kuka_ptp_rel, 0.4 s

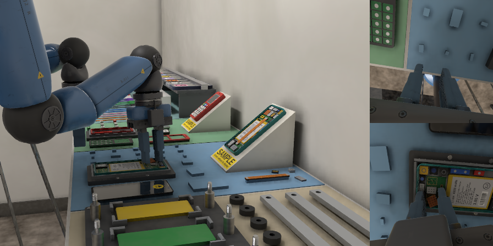R joints -44 4 105 -6 -113 116, 354 22 24, 3 -11 -99, -96 -28 0, 23. L joints -26 -39 142 0 -103 -153, 186 162 39, 0 0 -100, 1 -100 0, 30. Torso joints 699. Base. Camera 224 -891 314, 22 95 -22, 97 -23 0

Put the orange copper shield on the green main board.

R: PTP_REL {A1 0.01, A2 0.01, A3 0.02, A4 0.01, A5 -0.06, A6 -0.01}
R: GRIP(11.5)
L: PTP_REL {A1 -0.05, A2 0.02, A3 -0.01, A4 -0.01, A5 -0.01, A6 0.05}
